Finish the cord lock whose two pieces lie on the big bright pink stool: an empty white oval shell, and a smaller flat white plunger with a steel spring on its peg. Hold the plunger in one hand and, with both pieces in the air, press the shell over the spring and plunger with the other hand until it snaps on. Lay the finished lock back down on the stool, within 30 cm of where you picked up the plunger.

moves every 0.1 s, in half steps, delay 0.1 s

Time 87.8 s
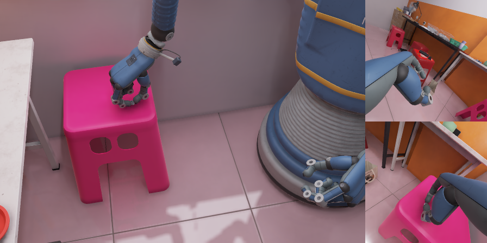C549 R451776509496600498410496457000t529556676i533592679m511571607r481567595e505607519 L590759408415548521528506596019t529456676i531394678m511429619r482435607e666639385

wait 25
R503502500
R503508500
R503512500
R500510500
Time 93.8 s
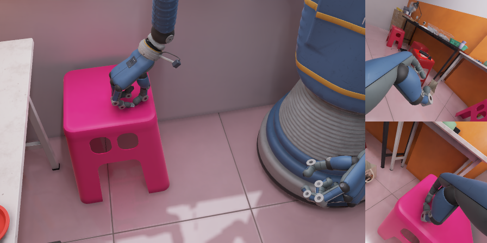C549 R450779510495600498409495458000t529556675i533592678m511570618r481565605e504610519 L590759408415548521528506596019t529456676i531394678m511429619r482435607e666639385

Rm500500495r500500495
Rm500500495r500500495
Rt500502500m500500495r500501496
Rm500500496r500501497
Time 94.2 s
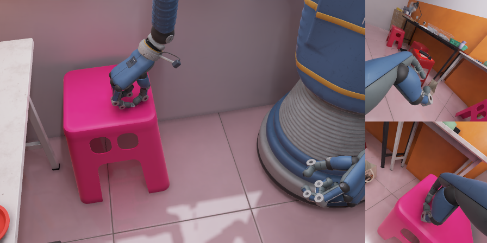C549 R450779510495600498409495458000t529556675i533591678m511570611r482565598e504610519 L590759408415548521528506596019t529456676i531394678m511429619r482435607e666639385

hold
hold
Rt501502499m500501499r500501499
hold
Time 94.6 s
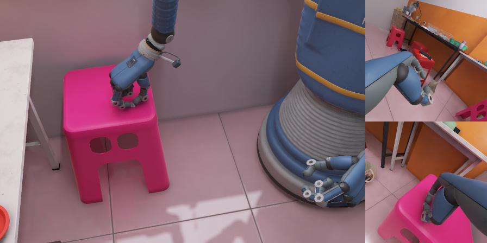C549 R450779510495600498409495458000t529556676i533591678m511570608r481566596e504610519 L590759408415548521528506596019t529456676i531394678m511429619r482435607e666639385

hold
hold
Ri500498500
hold
hold
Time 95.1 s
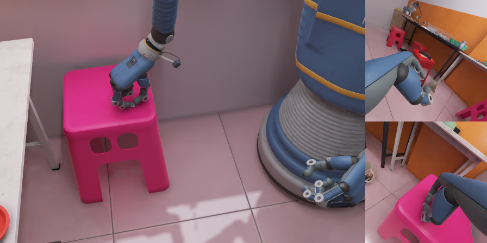C549 R450779510495600498409495458000t530556676i533591678m511571607r481567595e504610519 L590759408415548521528506596019t529456676i531394678m511429619r482435607e666639385

hold
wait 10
Ri500498499
hold
hold
